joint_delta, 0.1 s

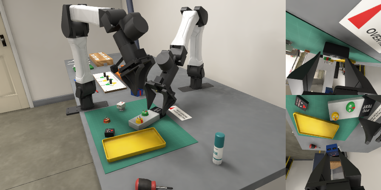R joints 30 0 96 53 91 -2, 372 -124 167, 45 25 -86, -52 85 -3, 28. L joints 53 3 134 -3 84 -2, 280 -25 29, 34 -64 -68, 86 51 -5, 75. Camera 984 -286 421, -88 26 -39, 30 95 -6

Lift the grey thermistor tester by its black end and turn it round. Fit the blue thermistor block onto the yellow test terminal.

R500500500500500500490 L500502500494498500501
